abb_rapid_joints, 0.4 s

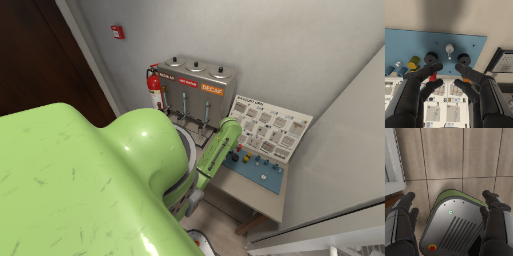R joints 0 -32 43 29 154 50 -31, 224 -234 436, -3 -15 -99, -89 -45 9, 126, tips 18 -74 147, 18 74 147, -18 74 147, -18 -74 147. L joints 20 -25 65 79 41 -123 -41, 487 356 866, 31 15 -94, -46 89 -1, 22, tips 18 19 147, 18 -19 147, -18 -19 146, -18 19 147. Torso joints 654. Base. Head 58 46. Camera 74 69 1503, 37 59 -72, 85 -53 0
T_ROB_R: MoveAbsJ [-0.1,-31.7,42.9,29.4,154.3,50.0,-30.7], vmax, fine, tool0;
T_ROB_R: g_MoveTo 126.1;
T_ROB_R: Set_thumb [18.4,-73.9,146.6];
T_ROB_R: Set_index [18.4,73.8,146.7];
T_ROB_R: Set_middle [-18.4,73.8,146.7];
T_ROB_R: Set_ring [-18.4,-73.7,146.7];
T_ROB_L: MoveAbsJ [20.2,-24.8,65.2,79.0,40.8,-123.2,-40.6], vmax, fine, tool0;
T_ROB_L: g_MoveTo 21.9;
T_ROB_L: Set_thumb [18.0,18.8,146.8];
T_ROB_L: Set_index [18.4,-19.1,146.7];
T_ROB_L: Set_middle [-18.4,-19.0,146.3];
T_ROB_L: Set_ring [-18.4,19.4,146.8];
Set_torso [654.4];
Set_base [0.0,0.0,0.0];
Set_head [58.3,45.7];

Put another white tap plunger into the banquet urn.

T_ROB_R: Set_thumb [18.4,-73.8,146.7];
T_ROB_R: Set_index [18.4,73.6,146.7];
T_ROB_R: Set_middle [-18.4,73.6,146.7];
T_ROB_R: Set_ring [-18.4,-73.6,146.7];
T_ROB_L: MoveAbsJ [20.2,-24.5,61.0,79.2,37.5,-117.5,-43.8], vmax, fine, tool0;
T_ROB_L: g_MoveTo 13.3;
T_ROB_L: Set_thumb [18.0,15.7,146.6];
T_ROB_L: Set_index [18.4,-16.1,146.6];
T_ROB_L: Set_middle [-18.4,-17.7,147.2];
T_ROB_L: Set_ring [-18.4,16.4,146.7];
Set_base [0.1,0.0,0.0];
